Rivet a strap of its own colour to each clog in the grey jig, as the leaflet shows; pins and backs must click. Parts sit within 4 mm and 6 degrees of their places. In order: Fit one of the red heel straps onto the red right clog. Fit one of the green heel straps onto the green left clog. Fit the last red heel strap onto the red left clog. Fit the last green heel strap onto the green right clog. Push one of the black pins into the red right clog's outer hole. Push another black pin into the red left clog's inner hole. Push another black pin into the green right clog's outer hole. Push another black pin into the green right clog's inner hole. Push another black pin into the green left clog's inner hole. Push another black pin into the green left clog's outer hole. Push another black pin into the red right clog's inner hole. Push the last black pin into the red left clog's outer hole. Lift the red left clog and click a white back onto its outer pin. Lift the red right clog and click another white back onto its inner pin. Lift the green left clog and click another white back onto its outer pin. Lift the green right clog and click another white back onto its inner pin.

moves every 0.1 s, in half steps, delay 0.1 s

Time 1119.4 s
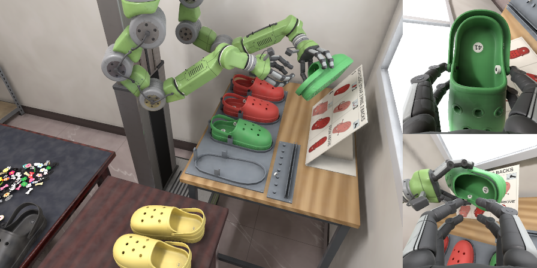C541 R570645498592538512499532405022t519481646i518519646m482521647r482479646e445655486 L603645500532537413485593534110t518577641i518451650m482460648r482567642e514650572

R472518461461460524500
R481526457458454524500t500501500m500498500r500501500
R487532455457452522500i500499500r500501500
R493538457458452520500
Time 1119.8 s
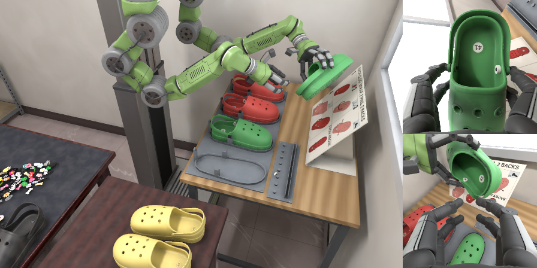C541 R564650490578557524525506403022t519481646i518519646m482520646r482480646e448652486 L604646500532537413485593534110t518577641i518451650m482460648r482567642e514651572

R497544457459450518500m500499500r500501500
R501548454460448516500
R504554454461446515500m500499500r500502500 L494500503504500500500
R507558456462446513500 L488504509520500502500
